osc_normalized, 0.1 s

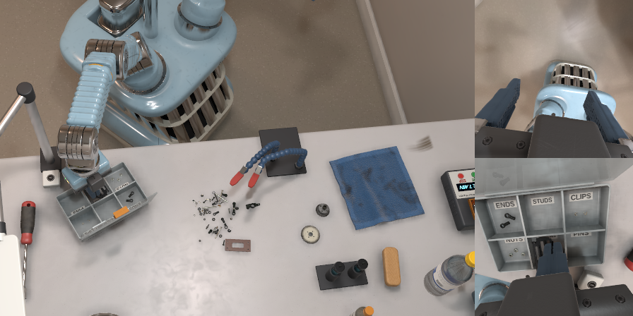R 332 -642 58, 6 -1 -100, -25 -97 0, 1. L 425 202 126, 0 0 -100, 0 -100 0, 94. Camera 825 -997 1429, -18 42 -89, 80 59 11

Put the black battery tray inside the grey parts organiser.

[0.004, 0.002, -0.021, -0.007, -0.027, 0.002, 0.94, 0.000, 0.000, 0.000, 0.000, 0.000, 0.000, -1.00]
